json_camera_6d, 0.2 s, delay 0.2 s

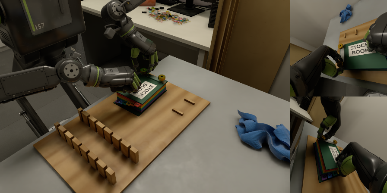R -40 -17 731, 42 60 68, 84 -53 -5, 0, tips 21 44 80, 17 51 125, 6 44 74, -10 40 67, -23 39 60. L -3 -99 811, 1 77 63, -98 -13 16, 20, tips 15 -25 124, 24 -60 126, 6 -61 125, -10 -40 66, -21 -39 60. Base. Camera 1314, -1 -77 -64
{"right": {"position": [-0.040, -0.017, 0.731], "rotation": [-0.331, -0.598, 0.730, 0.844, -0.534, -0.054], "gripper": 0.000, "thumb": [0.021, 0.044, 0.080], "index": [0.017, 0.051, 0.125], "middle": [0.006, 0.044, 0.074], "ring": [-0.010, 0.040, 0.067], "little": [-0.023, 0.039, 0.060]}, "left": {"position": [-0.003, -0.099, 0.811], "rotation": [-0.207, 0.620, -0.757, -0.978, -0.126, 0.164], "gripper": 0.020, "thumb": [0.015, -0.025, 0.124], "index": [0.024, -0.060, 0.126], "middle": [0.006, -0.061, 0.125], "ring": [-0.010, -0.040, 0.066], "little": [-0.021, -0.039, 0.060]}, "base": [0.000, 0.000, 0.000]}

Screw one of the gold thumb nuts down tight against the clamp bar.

{"right": {"position": [-0.041, -0.009, 0.735], "rotation": [-0.327, -0.600, 0.731, 0.852, -0.522, -0.048], "gripper": 0.000, "thumb": [0.021, 0.044, 0.081], "index": [0.017, 0.053, 0.125], "middle": [0.006, 0.044, 0.075], "ring": [-0.010, 0.040, 0.067], "little": [-0.023, 0.039, 0.060]}, "left": {"position": [-0.005, -0.099, 0.812], "rotation": [-0.459, 0.570, -0.681, -0.888, -0.290, 0.357], "gripper": 0.002, "thumb": [0.019, -0.058, 0.112], "index": [0.022, -0.047, 0.119], "middle": [0.005, -0.047, 0.119], "ring": [-0.010, -0.040, 0.061], "little": [-0.020, -0.040, 0.055]}, "base": [0.000, 0.000, 0.000]}
